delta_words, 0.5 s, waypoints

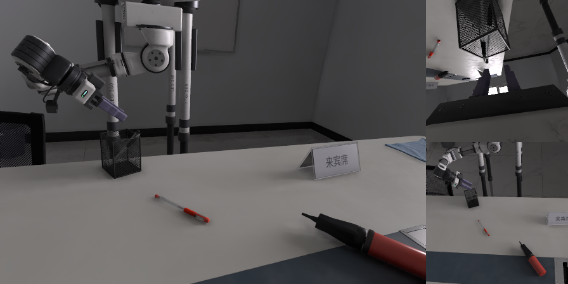R -231 212 702, 69 64 35, -45 0 89, 31. Camera 372, 3 36 93, 100 -8 0

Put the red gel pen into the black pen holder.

R right 22 up 9 near 33 tipnear 10 ccw 30 tipleft 11 open 15
